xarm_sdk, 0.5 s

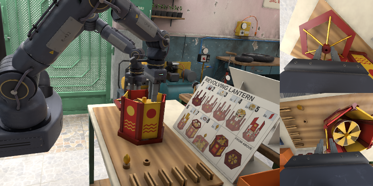R 516 -161 974, 1 0 -100, 1 100 0, 20. L 552 151 871, 0 0 -100, 54 -84 0, 29. Base. Camera 181 -894 1251, 34 89 -31, 94 -34 7
right.set_servo_cartesian([516.4, -160.6, 974.1, -180.0, 0.3, 179.7])
right.set_gripper_position(155)
left.set_servo_cartesian([551.9, 151.4, 871.1, 179.9, 0.0, 32.8])
left.set_gripper_position(221)
base.move(0.0, 0.0, 0.0)

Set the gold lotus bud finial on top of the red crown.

right.set_servo_cartesian([460.0, -217.3, 970.4, -180.0, 0.2, 179.2])
right.set_gripper_position(309)
left.set_servo_cartesian([551.6, 145.0, 1006.9, 179.9, 0.1, 33.8])
left.set_gripper_position(0)
base.move(0.2, 0.0, 0.0)
